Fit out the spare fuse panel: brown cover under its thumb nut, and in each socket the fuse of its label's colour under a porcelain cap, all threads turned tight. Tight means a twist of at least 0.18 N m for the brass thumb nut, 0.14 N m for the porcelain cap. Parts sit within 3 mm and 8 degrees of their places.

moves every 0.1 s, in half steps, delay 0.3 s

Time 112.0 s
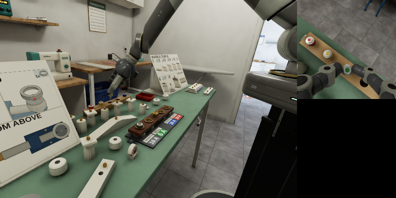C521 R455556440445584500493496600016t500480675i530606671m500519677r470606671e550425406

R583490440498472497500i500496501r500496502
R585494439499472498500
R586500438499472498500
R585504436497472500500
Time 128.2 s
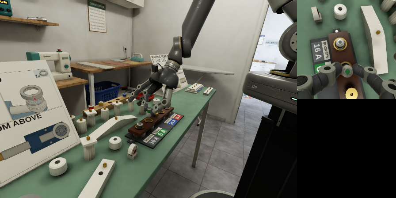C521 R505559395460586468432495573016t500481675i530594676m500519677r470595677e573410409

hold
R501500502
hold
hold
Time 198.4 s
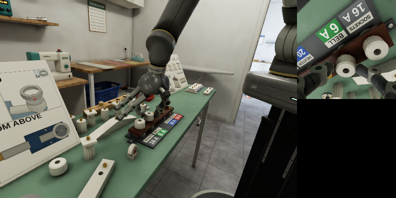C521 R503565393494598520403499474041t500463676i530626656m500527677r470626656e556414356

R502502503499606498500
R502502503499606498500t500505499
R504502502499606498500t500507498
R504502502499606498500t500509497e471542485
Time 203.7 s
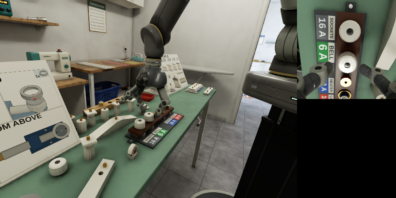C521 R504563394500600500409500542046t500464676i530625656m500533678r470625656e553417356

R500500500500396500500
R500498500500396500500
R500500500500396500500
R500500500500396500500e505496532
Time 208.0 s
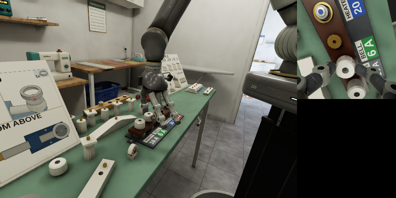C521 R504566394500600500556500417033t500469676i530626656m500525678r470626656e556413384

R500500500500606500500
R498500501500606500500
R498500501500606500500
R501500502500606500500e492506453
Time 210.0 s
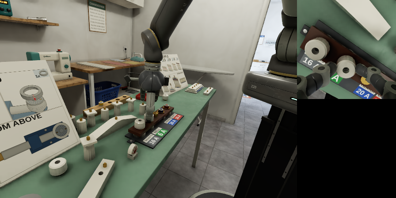C521 R503566394499600500509500600033t500470675i530626656m500526678r470626656e547429337

R509500498499606498500e495554451
R508500497499606498500e495556451
R508500497499604498500e497554457
R506500498499604498500
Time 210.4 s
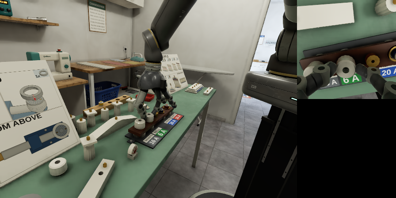C521 R503566394499600500579501561033t500470675i530626656m500526678r470626656e546438326

R505500496500606500500
R505500496500608500500
R505500496500602500500
R503500498499576498500
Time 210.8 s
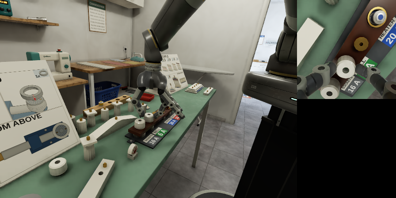C521 R504566394500600500600500495033t500470675i530626656m500526678r470626656e545451317

R503498498497546500500
R504500499500524500500
R506500501500510500500
hold
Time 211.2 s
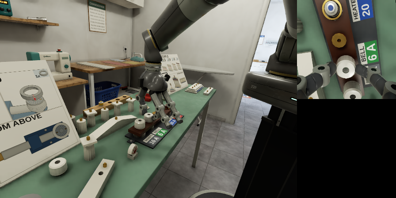C521 R504566394500600500565500424033t500469676i530626656m500526678r470626656e544462311

hold
R508498501t500512496m500482494
Rt500499500m500499500
Rt500499500m500501500
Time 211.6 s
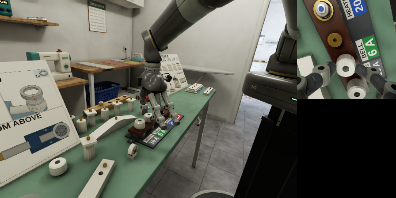C521 R503566393500600500557500418033t500469676i530626656m500526678r470626656e544463310

R507498502t500498500m500503500
Rt500498500m500504500
R504498502t500494500m500509500
R503486500t500493500i500499501r500499501
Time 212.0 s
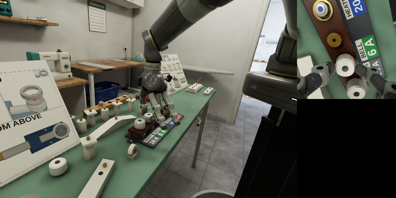C521 R503566393499600500557500417037t500466676i530626656m500527678r470626656e544463310

R501474502500492500500t500495500
R501480502500454500500t500499500
R501492502502414499500i500499501
R500500500500396500500
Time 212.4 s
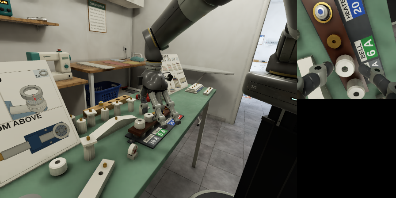C521 R504565394500600500556500417046t500463676i530626656m500533678r470626656e545462310

R500500500500394500500t500501500
R500498500500394500500
R501498504501400502500
R508492524506432511500
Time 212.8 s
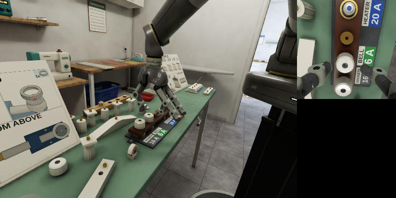C521 R504562394500600500591500459053t500461676i530625657m500536678r470625657e546451315

R517486551507468522500e512456526
R526486576511484527500
R530490593514488525500
R530494601516486521500
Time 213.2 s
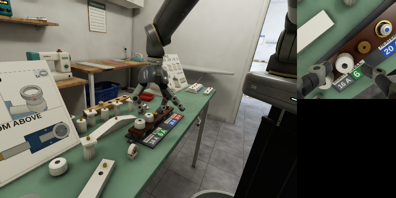C521 R505561396496600501596503527052t500461676i530625657m500536678r470625657e548439323

R531496602519484515500
R530496601521484511500
R529498599521482507500e469508555
R527500600517482499500
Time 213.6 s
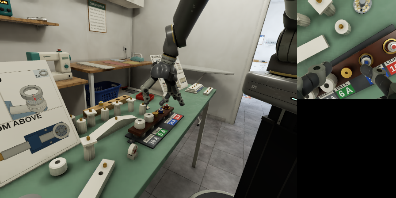C521 R510559415478597508590517540052t500461676i530625657m500536678r470625657e547431335

R527500603514482492500
R527498603510482487500
R526498602505482484500
R526498602500482480500
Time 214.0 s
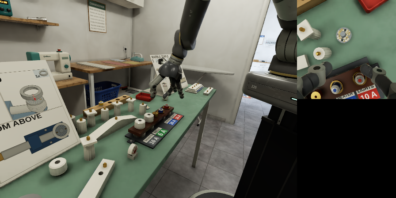C521 R517559437472594518582514555052t500461676i530625657m500536678r470625657e541431348

R526500604496482478500
R524500603490484477500
R525502600486484478500e478544606
R520502588481486479500
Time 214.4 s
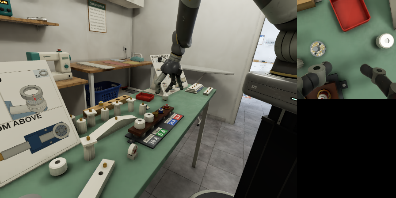C521 R522559457479596519575504566052t500461676i530625657m500536678r470625657e534435367

R516504569481488482500
R511502540489492489500
hold
hold
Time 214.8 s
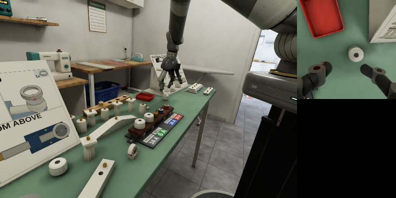C521 R529559481495600505565499576052t500461676i530625657m500537678r470625657e530444390

hold
R498522501
R500544503
R501548502
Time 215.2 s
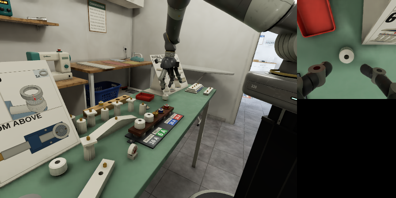C521 R530559486500600500562500578052t500461676i530625657m500537678r470625657e530447397

R501542502
R500536500
R500530500
R500524500
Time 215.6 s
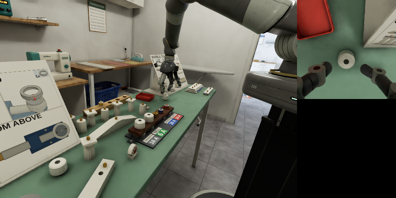C521 R530567486500600500562500578052t500461676i530625657m500537678r470625657e529451399

R500516500
R502508499
hold
R500500500
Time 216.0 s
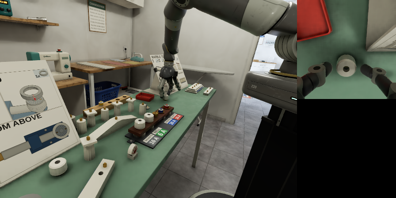C521 R530574486500600500563500578052t500461676i530625657m500537678r470625657e528455401

hold
Rt500508500i500502498m500492500r500502498
Rm500488498
Ri500502498m500487497r500502498
Ri500503497m500487496r500502498
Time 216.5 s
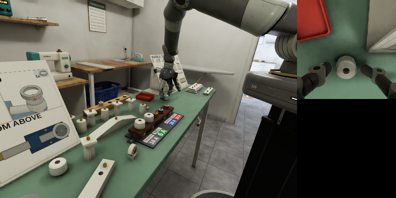C521 R530575486500600500562500578052t500461676i530625657m500536678r470625657e527455401

Rt500503500m500487496
Rt500506499m500487496
Rt500509499m500487496
Rt500512497
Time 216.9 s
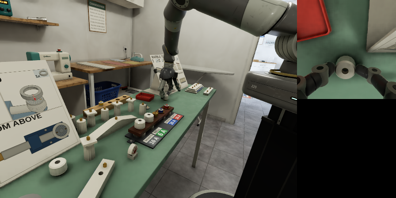C521 R530575486500600500563500578036t500467676i530626656m500526676r470626656e527455401

Rt500514496
Rt500516495
hold
hold
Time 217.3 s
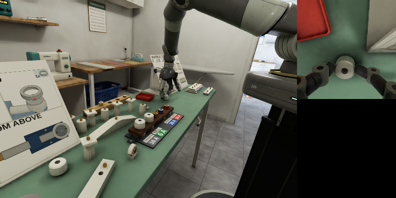C521 R530575486500600500563500578035t500467677i530626655m500525676r470626656e527455401

R500484500
R502468499501500502500
R500454490509494508500e508460468
R499450483514488512500
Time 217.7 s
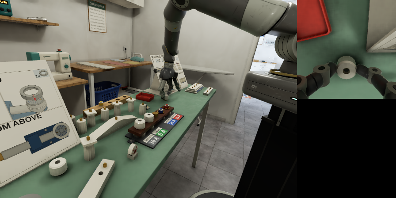C521 R530575486500600500563500578034t500470676i530626655m500528677r470626656e527455401

R498466484512492509500
R499488496
hold
hold
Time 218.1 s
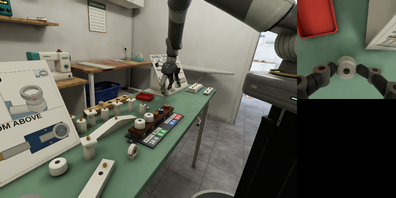C521 R530566484495600506559498581034t500470676i530626655m500528677r470626656e529447395

R495476464508492507500
R486456427517486512500
R482456405518482514500
R481470404514480512500
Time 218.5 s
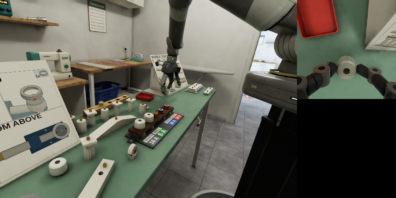C521 R530565484493599508558497581034t500470676i530626655m500528677r470626656e530445393

R479482405510478510500e545444422
R478488403508478507500
R478490400503478500500
R477492402495476494500
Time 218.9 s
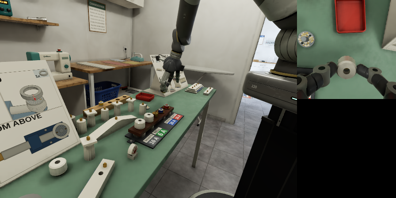C521 R525556464481596519546491588034t500470676i530626655m500528677r470626656e538429375

R475496406489478489500
R473498404488480484500
R473500404488480481500
R474502408487482480500
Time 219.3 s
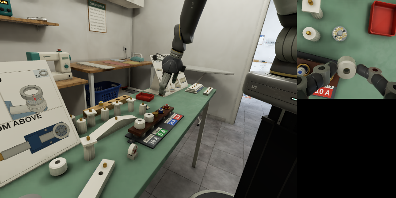C521 R520554444478596518532490594034t500470675i530626655m500528677r470626656e547421360

R477506422486484475500e487528457
R482508438488478474500e481528472
R489506466492446483500e496500511
R497502492497412492500
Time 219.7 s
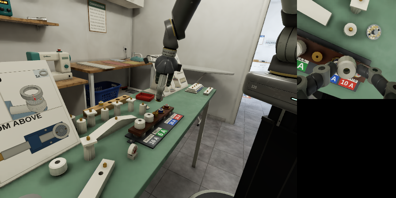C521 R514554421490599505515496599034t500470676i530626655m500528677r470626656e550422348

R501498504499396498500
R498498501498394501500
R500500500500394500500
R501500502500392500500e518474546
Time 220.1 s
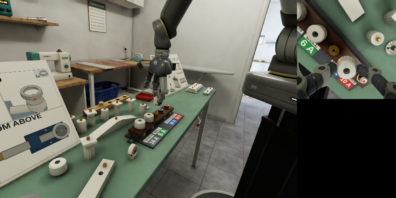C521 R513555415500600500466500594034t500470675i530626655m500528677r470626656e549422348

R500498500500394500500
R500498500500394500500
R500498500500394500500
R500500500500394500500
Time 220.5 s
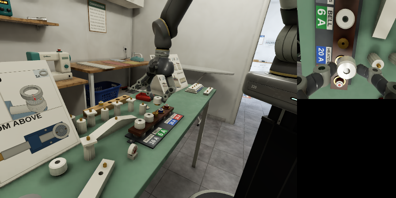C521 R513555415500600500408500538034t500470675i530626655m500528677r470626656e554415360

R500500500500394500500
R500500500500394500500e513490533
R500498500500394500500
R500500500500394500500
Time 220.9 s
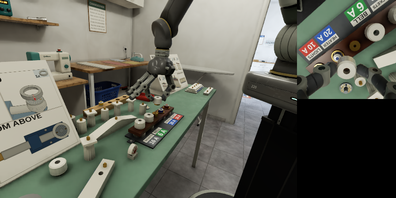C521 R513555415500600500409500458034t500470675i530626655m500528677r470626656e559410370

R501500502500396500500
R500498500500396500500
R500498500500398500500
R500500500500406500500
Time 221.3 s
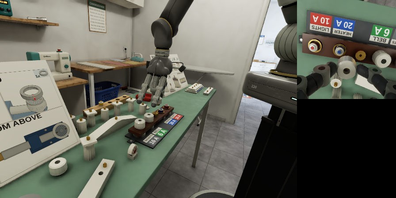C521 R513555415500600500469500405034t500470675i530626655m500528677r470626656e562408378

R500500500500442500500
R500500500500478500500
R499500498500494500500
hold
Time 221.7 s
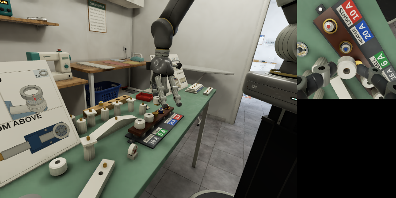C521 R513555415500600500540500409034t500470675i530626655m500528677r470626656e565407385

hold
hold
R521514511
R538526523
R529526518
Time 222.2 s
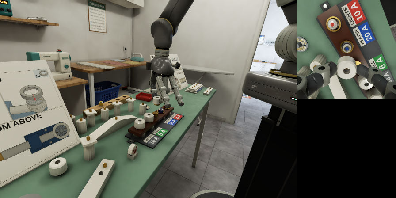C521 R512555415500600500545500411034t500470675i530626655m500528677r470626656e565407386

R509520505
R502518499
R502514499
R501514502500498500500e495506514
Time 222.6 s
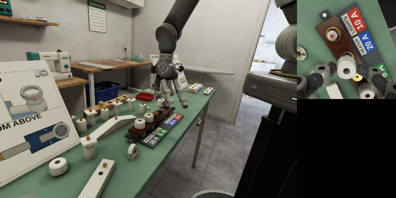C521 R518559418500600500545500411034t500470675i530626655m500528677r470626656e565408389

R500514500e496506518
R500514500e497506515
R500514500e494506512
R500508500e496504508
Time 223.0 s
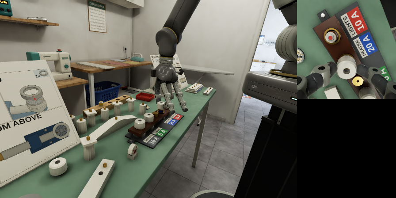C521 R518563418500600500545500411034t500470675i530626655m500528677r470626656e563410391

R500502500
hold
hold
R500502500500546500500
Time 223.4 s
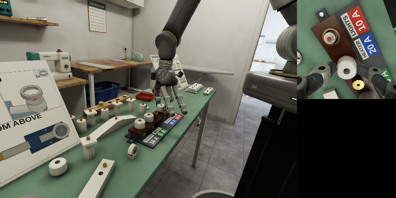C521 R518565418500600500546500411034t500471675i530626655m500528677r470626656e562411394

R500502500500590500500
R500502500500606500500
R501502502500608500500
R501502502500608500500e481506459
